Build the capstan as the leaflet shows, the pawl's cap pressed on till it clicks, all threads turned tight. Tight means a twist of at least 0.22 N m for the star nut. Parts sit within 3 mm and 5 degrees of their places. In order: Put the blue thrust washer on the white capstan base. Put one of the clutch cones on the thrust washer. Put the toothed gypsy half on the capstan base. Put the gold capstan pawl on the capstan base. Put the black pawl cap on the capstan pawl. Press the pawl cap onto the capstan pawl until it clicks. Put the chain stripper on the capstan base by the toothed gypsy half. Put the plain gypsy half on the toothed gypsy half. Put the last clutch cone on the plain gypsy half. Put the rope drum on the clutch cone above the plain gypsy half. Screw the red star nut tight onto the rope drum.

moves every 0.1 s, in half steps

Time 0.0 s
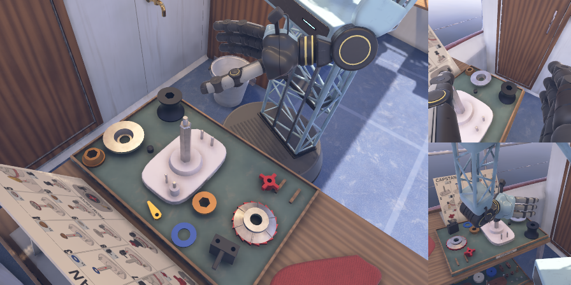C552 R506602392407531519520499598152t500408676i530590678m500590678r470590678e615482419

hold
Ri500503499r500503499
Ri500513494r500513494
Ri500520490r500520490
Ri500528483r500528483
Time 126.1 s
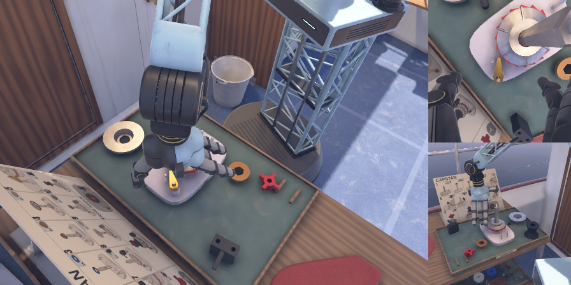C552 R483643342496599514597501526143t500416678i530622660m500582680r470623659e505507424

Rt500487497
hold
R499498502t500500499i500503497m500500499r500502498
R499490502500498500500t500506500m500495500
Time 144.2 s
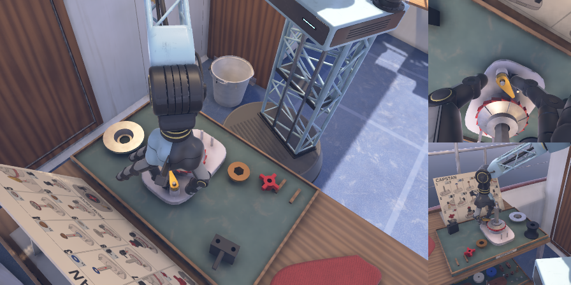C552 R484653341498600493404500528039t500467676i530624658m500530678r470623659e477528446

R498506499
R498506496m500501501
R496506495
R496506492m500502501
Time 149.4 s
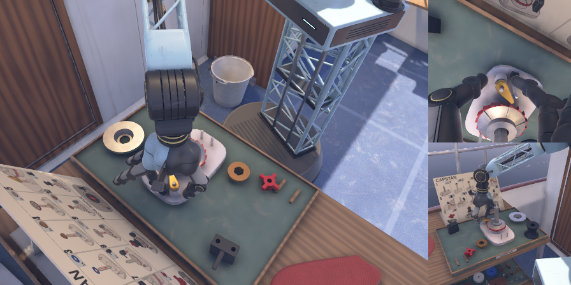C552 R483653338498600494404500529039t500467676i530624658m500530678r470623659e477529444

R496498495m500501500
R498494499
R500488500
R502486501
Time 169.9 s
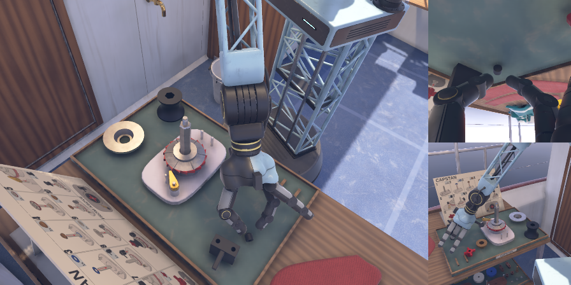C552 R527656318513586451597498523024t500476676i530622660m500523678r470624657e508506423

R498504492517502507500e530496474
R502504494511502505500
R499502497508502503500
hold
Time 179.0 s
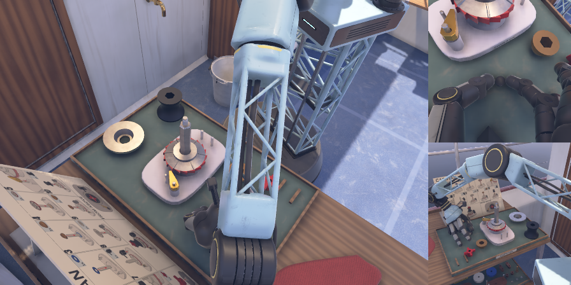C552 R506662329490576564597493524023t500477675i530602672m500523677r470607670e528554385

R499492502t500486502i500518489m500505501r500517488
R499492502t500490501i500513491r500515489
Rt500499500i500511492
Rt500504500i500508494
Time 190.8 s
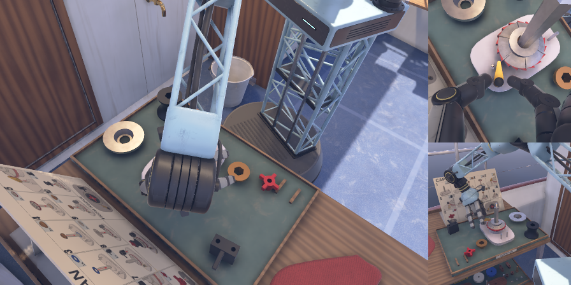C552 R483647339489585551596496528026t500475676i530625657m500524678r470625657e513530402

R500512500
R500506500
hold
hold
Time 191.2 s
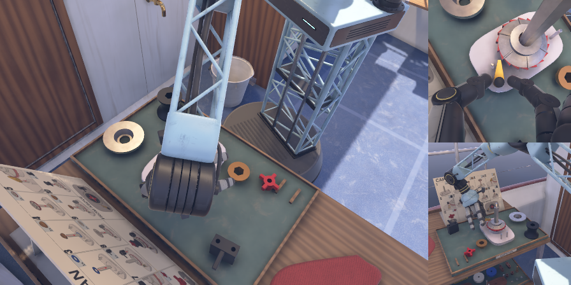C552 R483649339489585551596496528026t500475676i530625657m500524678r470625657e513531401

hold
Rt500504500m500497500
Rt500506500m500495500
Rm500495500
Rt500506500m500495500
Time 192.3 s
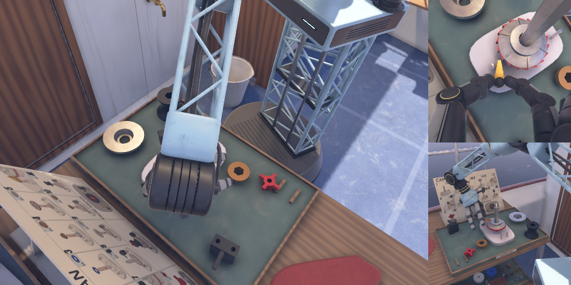C552 R483649339489585551596496528014t500480676i530621660m500517678r470620661e513531401

R500498500i500492506r500492506
R500496500r500492506
R502494501r500492505
R502492501i500495503r500494504
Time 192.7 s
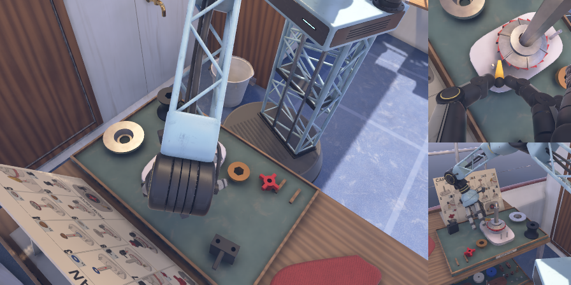C552 R483648339489585551596496528013t500480676i530613666m500517678r470610668e513531401

Ri500495503r500496503
R500494500i500494503r500497502
hold
Ri500497502r500499500
Rt500504499i500499501m500495498
Rt500501500i500501500m500498500
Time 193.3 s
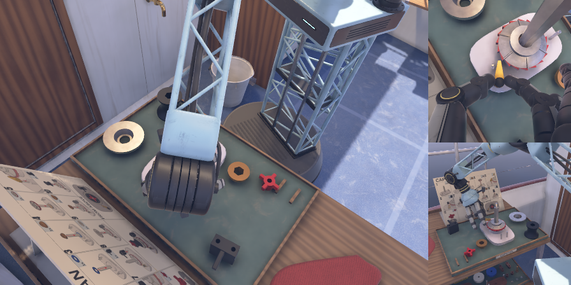C552 R483648339489585551596496528014t500480676i530606671m500517678r470605671e513530402

R500494500t500499500i500501499m500501500
R500488500
R500482500t500499500m500501500
R502468497t500499500m500501500
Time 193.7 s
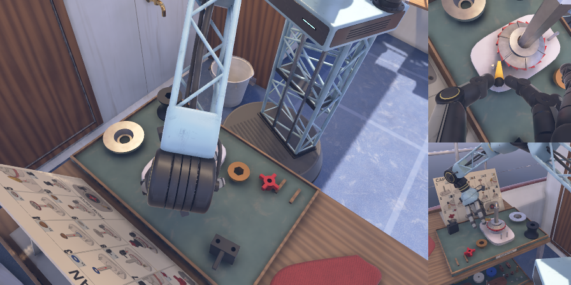C552 R483646339489586551596496528016t500479676i530606670m500518678r470606671e513529402

R506460492500498500500t500496500i500508495m500504500r500509495
R515470481498484499500t500493500i500513491m500507500r500512492
R525490474497470501500t500490499i500514490m500510499r500513490
R531502473497462501500t500489500m500511500r500506495
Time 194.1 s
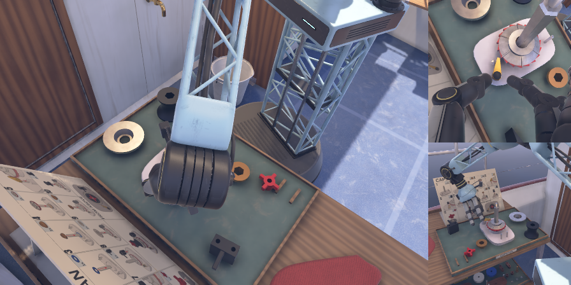C552 R486640336484586548592496538028t500473676i530618662m500525678r470615665e516525402

R529504476497460501500t500488500i500506495m500512500r500505496
R524502480497458501500t500488500i500504497m500512500
R522502481497458501500t500488500m500512500r500505496e524474497
R521502483498460499500t500488500m500511500r500505496
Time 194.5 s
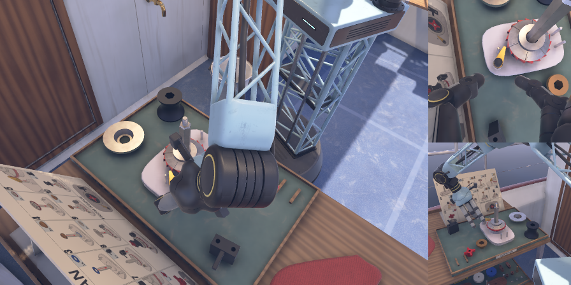C552 R490641331471587540578497563056t500460676i530625657m500539678r470618663e520521401

R520502485498460499500t500490500m500509500r500505496
R517502485497460501500r500504496
R519500486496460499500r500503497
R519500486497460498500
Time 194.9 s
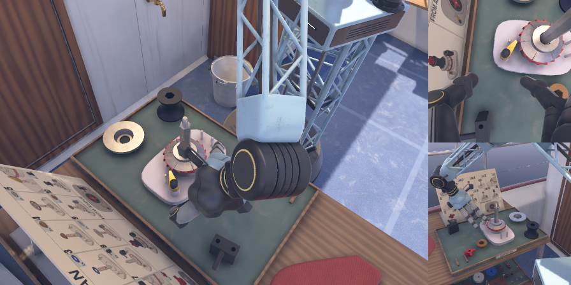C552 R494642327461587530556497582073t500451676i530625657m500547678r470623658e523516402

R517500485498460499500
R517502485498460499500
R519502486497460498500
R515500489497462498500
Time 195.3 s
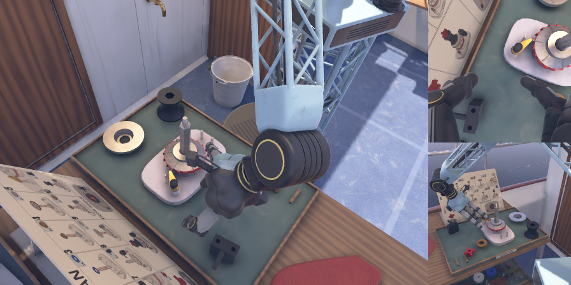C552 R498642324455588517531498595074t500450676i530624657m500547678r470624657e524512405

R513500487498460499500
R516502487499460497500
R516502487499460497500
R513500487497460498500
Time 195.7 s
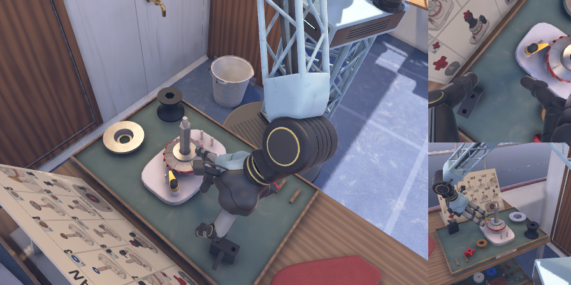C552 R501642321454589503503498600074t500450676i530624657m500547678r470624657e523508408

R513502487497460498500
R515502486499460497500
R516502484499460497500
R516500484499460497500
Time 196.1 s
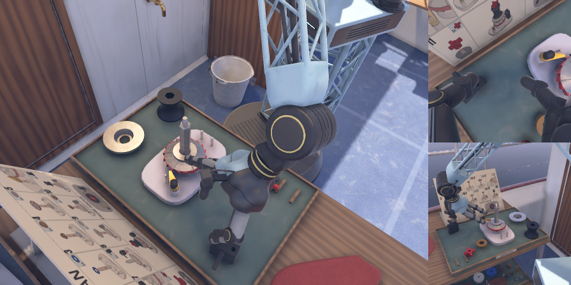C552 R504643318456589490474498597074t500450676i530624657m500547678r470624657e521506411

R516500484498460496500
R516502484498460496500
R514502483498460499500
R518502481499460497500e490498510
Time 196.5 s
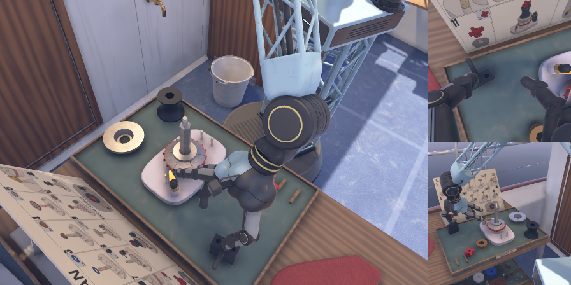C552 R507644314462590478448499585074t500450676i530624657m500547678r470624657e518505414

R520502478499460497500e488500511
R523502474499462497500e482508509
R523502474499464497500
R515502481498476499500
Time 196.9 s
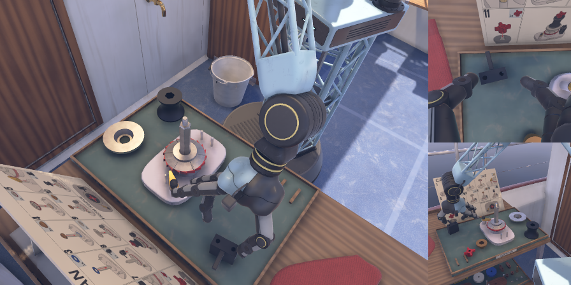C552 R512644309471591469427499568074t500450676i530624657m500547678r470624657e515506416

R506500492498490499500
hold
hold
R498520496
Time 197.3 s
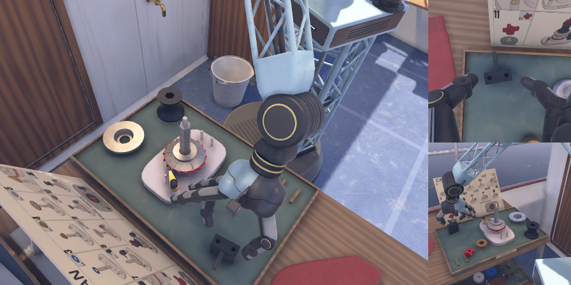C552 R513644308473591468423500564074t500450676i530624657m500547678r470624657e514507416

R497538491
R495544489
R496534492
R498522499
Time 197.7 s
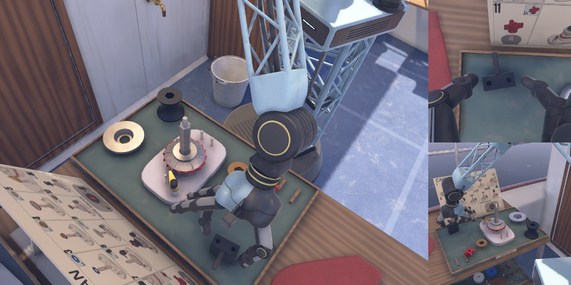C552 R512652306473591468424500564074t500450676i530624657m500547678r470624657e513512413

R500516500
R500510500
hold
hold
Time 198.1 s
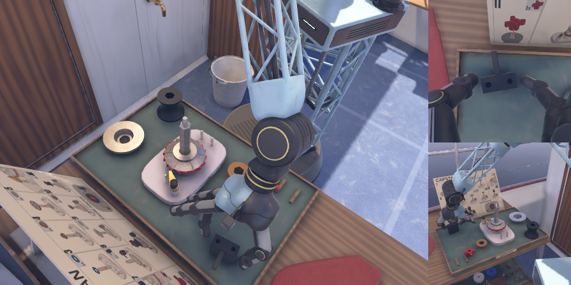C552 R512654306473591467424500565074t500450676i530624657m500547678r470624657e513513411

hold
Rt500503500m500496500
Rt500505500m500495500
Rm500495500
Rt500505500m500495500
Rt500505500m500495500
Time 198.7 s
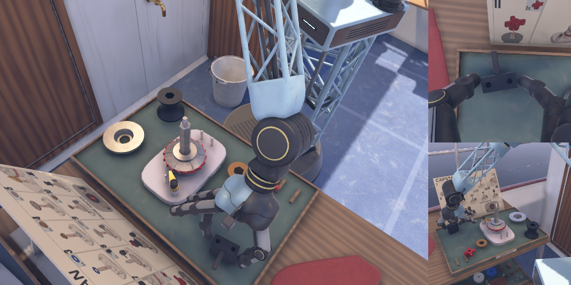C552 R512654306473591467424500565064t500455676i530624657m500542678r470624657e513513411

Rt500505500m500495500
Rt500506500m500495500
Rt500506500m500495500
Rt500504499m500493499
Rt500511497i500495504m500481495r500494505
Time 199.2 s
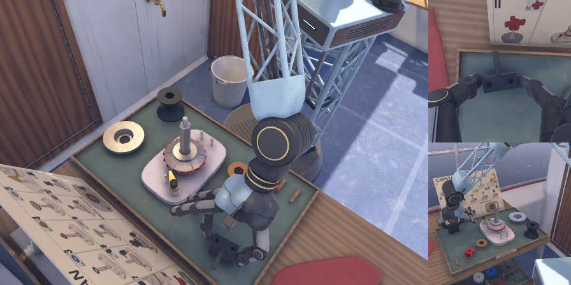C552 R512654306473591467424500565056t500459677i530624657m500539679r470624657e513513411

Rt500519495i500493506m500470491r500493506
Rt500521494i500493506m500468490r500492506
R500496500t500522494i500492506m500468490r500492506
R500492500i500492506m500468490r500492506
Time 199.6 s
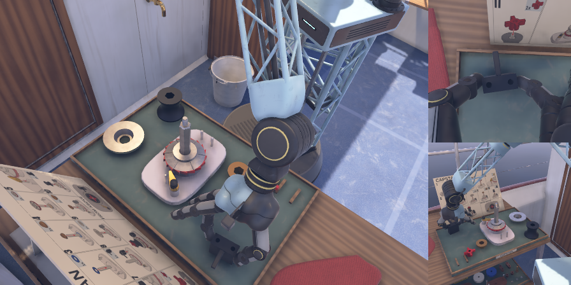C552 R512654306473591468424500565053t500461676i530617664m500537678r470616664e513513411

R500484500i500492506r500492505
R503476507i500492505r500492505
R517462529i500492505r500492505
R533448554500502500500i500494504r500492505
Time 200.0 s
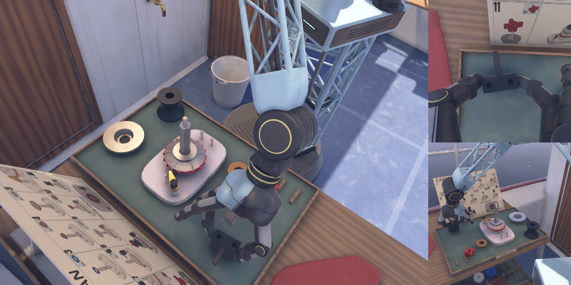C552 R513650308473591467424500565053t500461676i530606671m500537678r470606670e514509414

R549446577500506500500i500493504r500492505
R553452589502508501500i500496502r500493503
R549462599503508499500
R540466605503508499500i500498501r500497501
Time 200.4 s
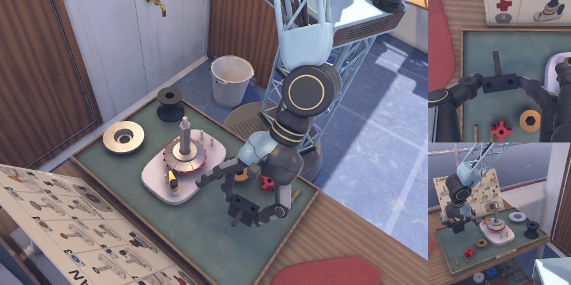C552 R523640325471590468427500568053t500461676i530600674m500537678r470597675e521494423

R521478611501508498500i500497501r500498501
R506490615501508498500
R490498617503510499500
R480500617503510499500i500497501
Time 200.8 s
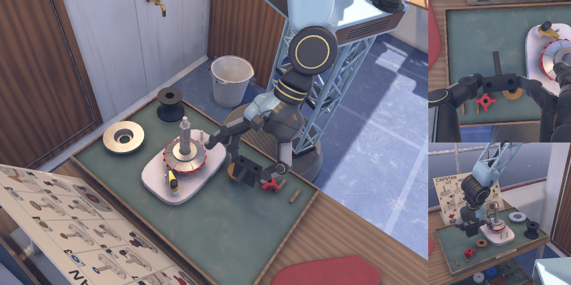C552 R524637348469590470431500572053t500461676i530597675m500537678r470595676e525482435

R463500610503508499500
R444502602503508499500
R431500593501508498500
R428500587500508500500
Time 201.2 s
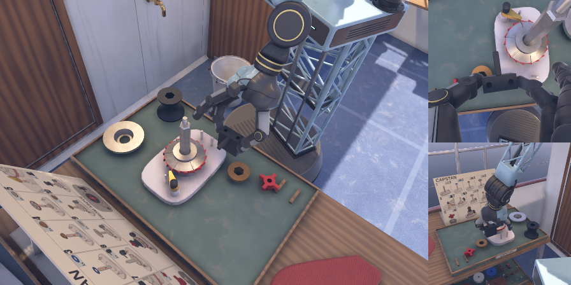C552 R514637369468591472435501576053t500461676i530595676m500537678r470595676e525475446

R435500574502506501500
R447500556502504501500
R470500530
hold
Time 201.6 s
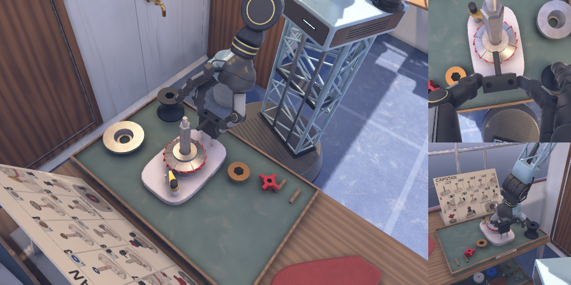C552 R503637380467591473437500578053t500461676i530595676m500537678r470595676e523473454

hold
hold
R494502498500498500500
R491506496500496500500
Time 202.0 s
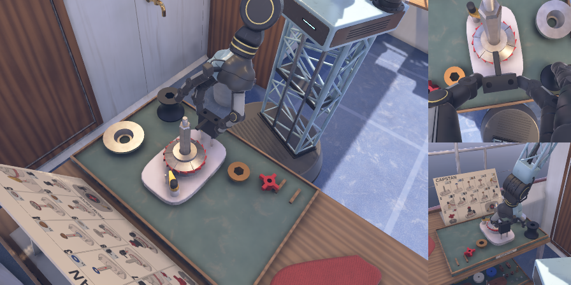C552 R503637380467591473437500578053t500461676i530595676m500537678r470595676e523473454

R491510496
R497510498
R500510500
R500508500
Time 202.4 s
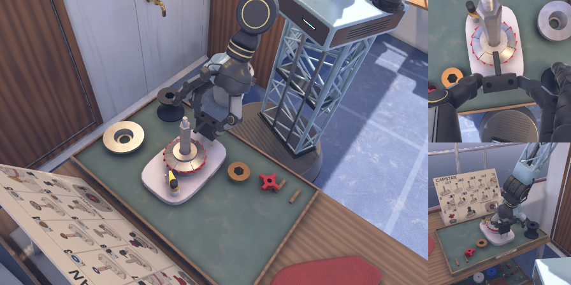C552 R502639380468591473436500577053t500461676i530595676m500537678r470595676e520475453

R500508500
R500508500
R502508501
R502512501
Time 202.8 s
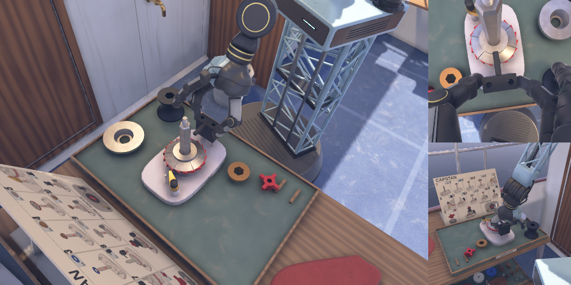C552 R502641380467591473436500577053t500461676i530595676m500537678r470595676e519476452

R500516500
R500522500
R500526500
R500526500
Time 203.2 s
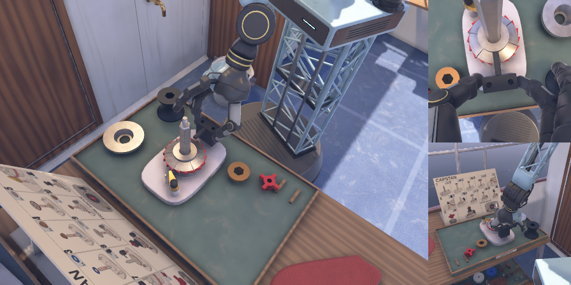C552 R502646380467591473436500577053t500461676i530595676m500537678r470595676e515480450

R500520500
R499514502
hold
R500502500
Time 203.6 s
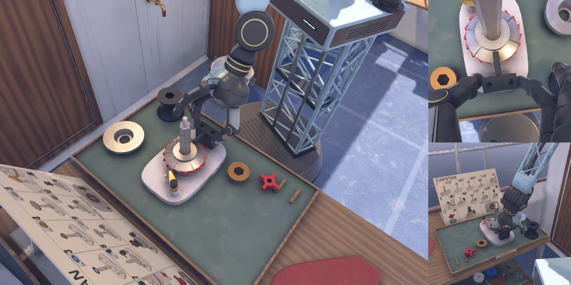C552 R502649380467591473436500577053t500461676i530595676m500537678r470595676e511483449

hold
hold
Rt500516496m500475493
R500500500500498500500t500505499m500491498
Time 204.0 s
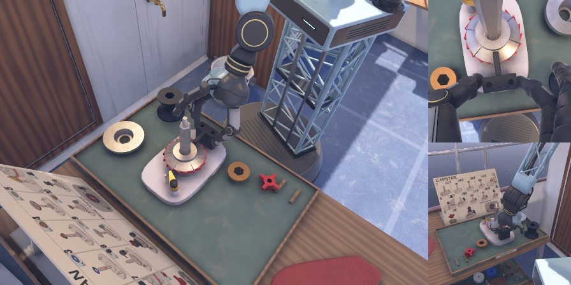C552 R502649380467591473436500577053t500461676i530595676m500537678r470595676e511483449

Rt500499500m500500501
R499498502500500500500m500501500
R500494500t500499500
R500486500m500500499
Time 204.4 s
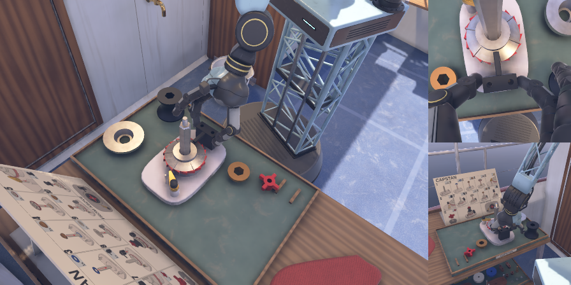C552 R502649380468591473435500576057t500459676i530595676m500539678r470595676e512483449

R503474502t500497500m500502500
R505460506t500493500i500510495m500507500r500510495
R510446510t500489500i500519489m500510500r500517491
R507440515500502500500t500489500i500520488m500511500r500517490
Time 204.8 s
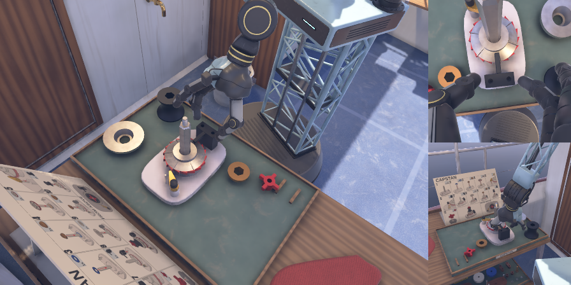C552 R503641381467591473436500576068t500453676i530604672m500545678r470603672e519476452

R478460529500508500500t500489500i500518488m500511500r500516489e532466534
R442484543499514502500t500489500i500511492m500511500r500514489e499488533
R413502549499522502500t500488500i500508494m500511500r500511492e480500530
R406502549499528504500t500488500m500511500e478506521
